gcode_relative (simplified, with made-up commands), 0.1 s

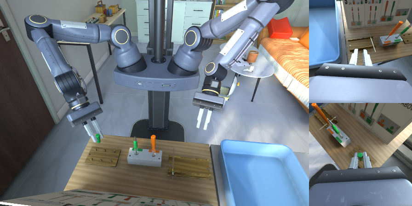R 549 -172 885, 43 49 -76, 76 -65 1, 15. L 470 211 907, 74 -21 -64, -27 -96 0, 15. Base. Camera 968 84 1401, -78 -8 -62, -11 99 0

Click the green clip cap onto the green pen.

T1 G91 G1 X0.5 Y8.7 Z6.6 A-0.4 B0.6 C-4.3 S9.2
T2 G91 G1 X0.1 Y0.4 Z-0.1
